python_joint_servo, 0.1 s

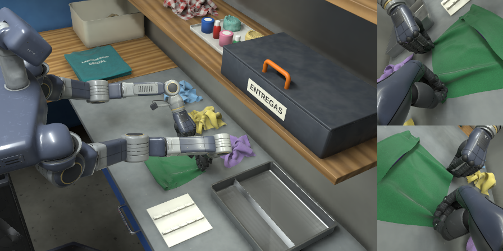R joints -21 67 68 35 -23 -88 -100, 615 -59 12, 0 0 -100, 8 100 0, 0, tips 16 36 122, 20 50 122, 4 46 123, -13 50 122, -27 52 109. L joints 20 62 -59 42 84 -75 -73, 609 108 14, 0 0 -100, -14 99 0, 0, tips 14 -41 124, 22 -48 125, 4 -46 125, -12 -47 122, -28 -49 109. Torso joints 549. Base. Camera 14 -1054 1126, 37 69 -62, 89 -44 4
right.servo_j([-0.364, 1.175, 1.194, 0.611, -0.405, -1.544, -1.746])
right.gripper.move(0.000)
right.move_thumb(0.016, 0.036, 0.122)
right.move_index(0.020, 0.050, 0.122)
right.move_middle(0.004, 0.046, 0.123)
right.move_ring(-0.013, 0.050, 0.122)
right.move_little(-0.027, 0.052, 0.109)
left.servo_j([0.344, 1.088, -1.022, 0.727, 1.470, -1.302, -1.274])
left.gripper.move(0.000)
left.move_thumb(0.014, -0.041, 0.124)
left.move_index(0.022, -0.048, 0.125)
left.move_middle(0.004, -0.046, 0.125)
left.move_ring(-0.012, -0.047, 0.122)
left.move_little(-0.028, -0.049, 0.109)
torso.move(0.549)
base.move(0.000, 0.000, 0.000)

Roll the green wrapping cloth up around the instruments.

right.servo_j([-0.360, 1.171, 1.200, 0.599, -0.398, -1.538, -1.750])
right.move_thumb(0.018, 0.057, 0.113)
right.move_index(0.020, 0.042, 0.119)
right.move_middle(0.005, 0.040, 0.121)
right.move_ring(-0.013, 0.047, 0.122)
right.move_little(-0.027, 0.049, 0.109)
left.servo_j([0.342, 1.084, -1.020, 0.720, 1.474, -1.299, -1.282])
left.move_thumb(0.019, -0.071, 0.109)
left.move_index(0.019, -0.032, 0.117)
left.move_middle(0.005, -0.039, 0.121)
